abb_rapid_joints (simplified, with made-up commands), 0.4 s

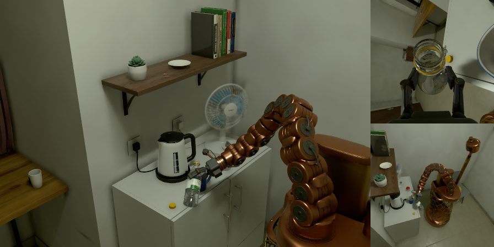R joints 105 14 22 30 52 14 94, 118 -520 126, 82 -44 -37, -48 -18 -86, 59. Torso joints 578. Camera 1157 373 1042, -68 -60 -42, -66 75 -2
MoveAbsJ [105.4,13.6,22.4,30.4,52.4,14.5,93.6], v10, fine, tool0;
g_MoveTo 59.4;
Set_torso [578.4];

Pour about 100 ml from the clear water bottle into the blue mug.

MoveAbsJ [102.2,10.6,24.4,31.5,50.1,9.0,86.2], v60, fine, tool0;
g_MoveTo 47.6;
